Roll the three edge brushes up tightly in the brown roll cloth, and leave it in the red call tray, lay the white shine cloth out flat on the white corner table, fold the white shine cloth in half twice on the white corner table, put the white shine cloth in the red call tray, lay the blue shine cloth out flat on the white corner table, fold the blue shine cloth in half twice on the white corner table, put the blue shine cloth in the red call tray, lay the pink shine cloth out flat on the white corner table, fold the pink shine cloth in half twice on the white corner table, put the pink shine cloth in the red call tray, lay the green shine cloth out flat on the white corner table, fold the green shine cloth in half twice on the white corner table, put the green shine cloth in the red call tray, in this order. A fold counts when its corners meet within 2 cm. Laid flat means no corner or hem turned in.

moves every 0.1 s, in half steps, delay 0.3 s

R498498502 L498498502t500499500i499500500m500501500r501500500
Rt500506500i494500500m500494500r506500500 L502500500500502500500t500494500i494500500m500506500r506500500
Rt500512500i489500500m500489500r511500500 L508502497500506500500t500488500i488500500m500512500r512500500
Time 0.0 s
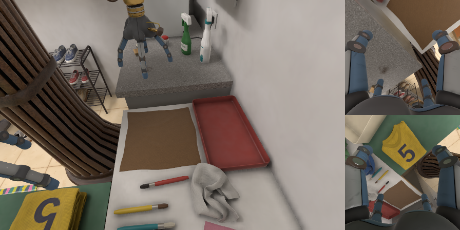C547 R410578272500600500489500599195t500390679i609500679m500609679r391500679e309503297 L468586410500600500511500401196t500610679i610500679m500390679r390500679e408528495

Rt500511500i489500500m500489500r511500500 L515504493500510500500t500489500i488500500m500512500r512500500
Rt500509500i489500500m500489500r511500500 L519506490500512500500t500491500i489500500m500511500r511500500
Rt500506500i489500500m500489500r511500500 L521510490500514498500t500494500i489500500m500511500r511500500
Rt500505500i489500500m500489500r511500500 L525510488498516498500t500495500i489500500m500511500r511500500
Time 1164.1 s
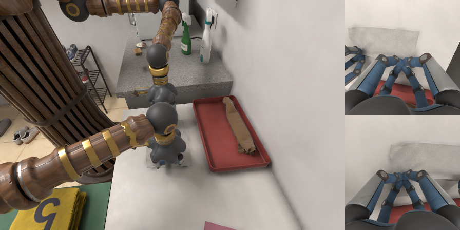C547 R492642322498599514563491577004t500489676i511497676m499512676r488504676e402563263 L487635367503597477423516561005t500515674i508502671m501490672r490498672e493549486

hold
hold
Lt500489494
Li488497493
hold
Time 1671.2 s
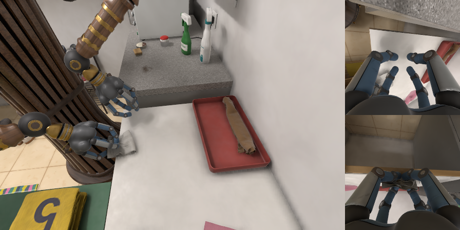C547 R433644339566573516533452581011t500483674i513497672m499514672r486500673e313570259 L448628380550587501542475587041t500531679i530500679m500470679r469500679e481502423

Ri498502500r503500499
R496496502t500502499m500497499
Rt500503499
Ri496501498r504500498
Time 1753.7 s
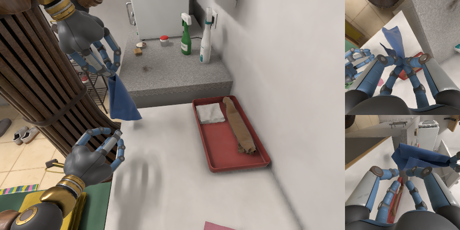C547 R446610326519528594573432505034t500473679i527500679m500527679r473500679e328592256 L448567363524596516469492595006t500514675i512500674m499488674r490503673e479494444

R509490507e515488493 L498498502498474500500
R509492507e514494495 L498498502498474500500
R507492507498500500500e514496497 L498500504500474500500e507518489
R507490507 L498500504500474500500e515536487
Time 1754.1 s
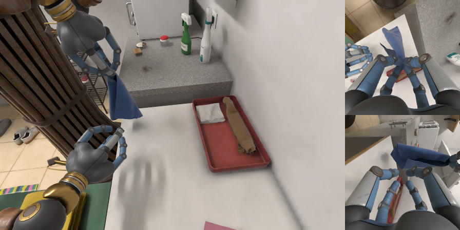C547 R448608327518529594573432507034t500473679i527500679m500527679r473500679e331590255 L448567363521596520452492587006t500514675i512500674m499488674r490503673e478492443

R507492507 L498500504500472500500
R507492507500498500500 L498498504500472500500
R504492506 L498496504500472500500
R504492506498500500500 L498498504500472500500
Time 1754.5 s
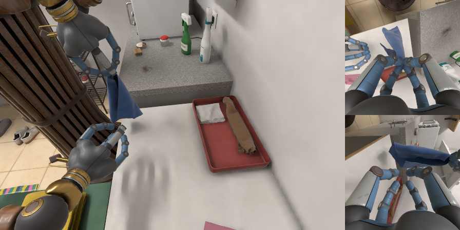C547 R450607328518530594574433507034t500473679i527500679m500527679r473500679e333589254 L448567363516596524435492576006t500514675i512500674m499488674r490503673e480496441

R505494508 L498500504500474500500
R502494506 L498500504500474500500
R500496504 L500498504500472500500
R500496504 L498498504500472500500
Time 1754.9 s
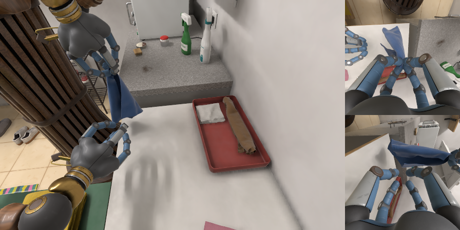C547 R451605329517531594574433508034t500473679i527500679m500527679r473500679e335588254 L447567364511596527421492560006t500514675i512500674m499488674r490503673e479495441

L498498504500474500500
L498498506500476500500
L500498506498476500500
L498500504498476500500
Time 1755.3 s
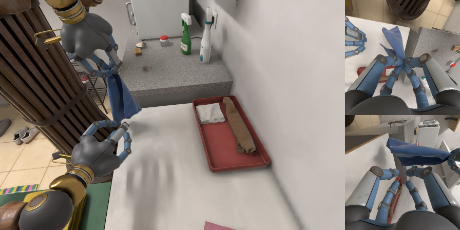C547 R452605329517531594574433508034t500473679i527500679m500527679r473500679e336588254 L447567364505596529410492542006t500514675i512500674m499488674r490503673e479495442

L498500504500476500500e506512500
L498498504500478500500e512528497
R500500502500498500500 L498498504500480500500
L498498504500482500500
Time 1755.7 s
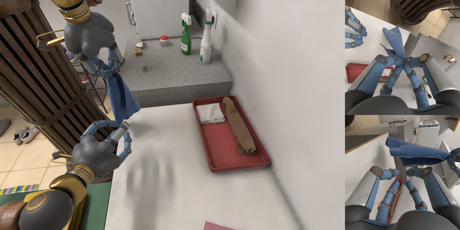C547 R452605329517531594574433508034t500473679i527500679m500527679r473500679e336588254 L447567364499596529403492525006t500514675i512500674m499488674r490503673e480495443

L498498504500484500500
L498500504500484500500
L498500504500486500500
L498498504500488500500
